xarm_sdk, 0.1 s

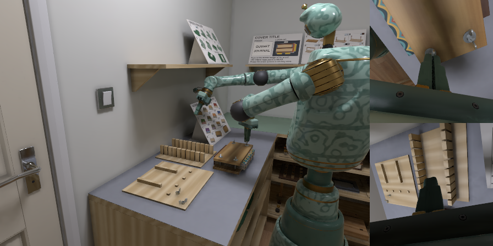R 661 -28 230, 23 50 -84, 14 -87 -48, 0. L 365 -85 104, 1 -1 -100, 82 -57 1, 2. Base. Camera 42 1115 507, 50 -83 -25, -85 -52 0
right.set_servo_cartesian([660.5, -28.3, 229.9, -150.4, -15.4, 0.5])
right.set_gripper_position(0)
left.set_servo_cartesian([365.4, -84.8, 104.1, 179.4, 0.4, 55.3])
left.set_gripper_position(14)
base.move(0.0, 0.0, 0.0)

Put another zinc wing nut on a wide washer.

right.set_servo_cartesian([660.4, -28.2, 230.0, -150.4, -15.5, 0.4])
left.set_servo_cartesian([364.3, -85.9, 100.6, 179.3, 0.3, 55.3])
left.set_gripper_position(0)
base.move(0.2, 0.1, 0.0)
